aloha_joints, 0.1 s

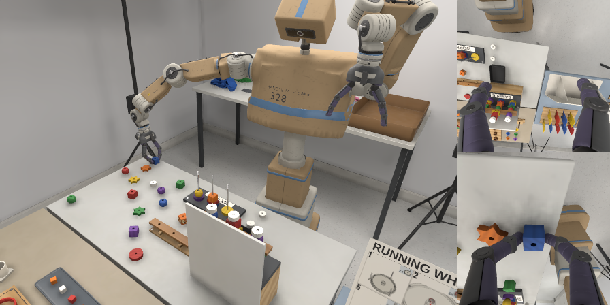R joints 67 73 -124 46 -38 47 -90, 230 -636 821, 5 31 -95, -98 17 0, 27, tips 0 -22 146, 0 22 147. L joints 157 15 -136 86 -78 62 52, 376 249 1284, 3 0 -100, -1 100 0, 126, tips 0 75 146, 0 -74 147. Torso joints 574. Base. Camera 1281 289 1630, -78 -38 -49, -44 90 1
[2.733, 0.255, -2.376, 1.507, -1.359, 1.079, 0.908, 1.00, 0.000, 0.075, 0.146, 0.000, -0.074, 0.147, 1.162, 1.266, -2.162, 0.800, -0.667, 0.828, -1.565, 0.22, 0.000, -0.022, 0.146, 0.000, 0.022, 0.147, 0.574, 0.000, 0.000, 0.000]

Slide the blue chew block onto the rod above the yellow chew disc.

[2.733, 0.255, -2.376, 1.507, -1.359, 1.079, 0.908, 1.00, 0.000, 0.075, 0.146, 0.000, -0.074, 0.147, 1.161, 1.265, -2.162, 0.800, -0.667, 0.828, -1.565, 0.08, 0.000, -0.009, 0.141, 0.000, 0.002, 0.139, 0.574, 0.000, 0.000, 0.000]
